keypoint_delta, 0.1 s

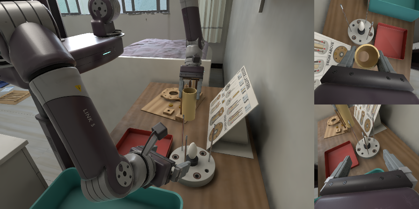R 15 372 333, 47 57 68, 82 1 -57, 94. L 119 356 649, -16 82 -55, -96 0 27, 61. Base. Camera 598, -2 52 86, 100 4 0

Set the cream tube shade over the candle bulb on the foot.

R500500500 L518486446496499507483498497 B500500500
